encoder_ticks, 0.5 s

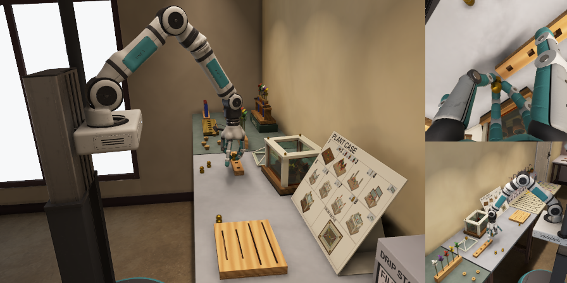R joints -17 43 105 0 31 27, 552 156 912, 0 0 -100, 98 -18 0, 15, tips 0 -14 146, 98 -32 141, 9 13 146, -10 13 146, -100 -32 139. Torso joints 790. Base. Camera 268 -1170 1430, 14 94 -31, 99 -16 -5
1850,2537,3248,2051,2405,2361,15,0,-14,146,98,-32,141,9,13,146,-10,13,146,-100,-32,139,790,0,0,2048

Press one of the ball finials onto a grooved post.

1885,2544,3039,2049,2608,2327,0,0,10,129,89,-29,145,-5,-6,131,4,-5,131,-93,-30,144,790,0,0,2048
